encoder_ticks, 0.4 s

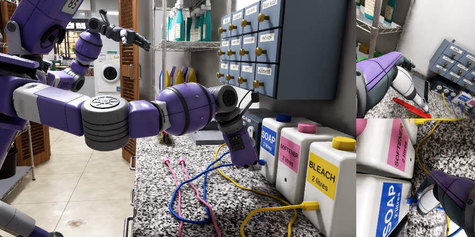R joints 108 51 -67 70 -115 74 -34, 702 -371 53, 71 40 -58, -20 -68 -71, 5, tips 14 31 124, 16 58 126, 6 45 63, -10 43 55. L joints 100 64 -8 105 91 -85 73, 499 276 389, 27 -81 -51, -95 -30 -2, 96, tips 15 12 123, 21 -106 124, 4 -106 125, -13 -107 122. Torso joints 342. Base. Camera 237 -1006 338, 33 92 -21, 94 -33 2
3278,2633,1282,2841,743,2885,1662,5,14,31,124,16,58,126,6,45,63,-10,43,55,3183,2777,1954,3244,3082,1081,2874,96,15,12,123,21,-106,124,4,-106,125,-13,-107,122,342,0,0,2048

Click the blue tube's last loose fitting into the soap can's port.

3276,2649,1276,2905,730,2936,1758,9,13,28,123,16,61,125,6,45,63,-10,42,56,3184,2776,1953,3243,3082,1081,2874,96,15,12,123,21,-106,124,4,-106,125,-13,-107,122,342,0,0,2048
